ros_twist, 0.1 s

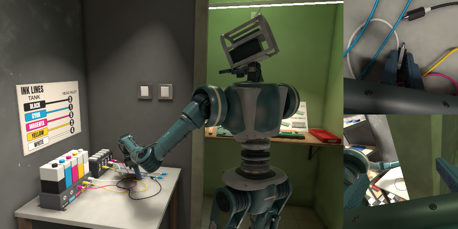R 354 -125 564, -2 99 -14, 100 2 0, 110. L 369 414 17, -9 -28 -95, -95 32 0, 12. Base. Camera -764 759 570, 89 -42 -18, -43 -90 1

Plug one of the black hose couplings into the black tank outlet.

right_twist: {linear: {x: 0.000, y: 0.000, z: 0.000}, angular: {x: 0.00, y: 0.00, z: 0.00}}
right_gripper: {position: 0.110}
left_twist: {linear: {x: -0.004, y: 0.005, z: 0.066}, angular: {x: 0.23, y: -0.20, z: -0.01}}
left_gripper: {position: 0.000}
cmd_vel: {linear: {x: 0.000, y: 0.000}, angular: {z: 0.00}}
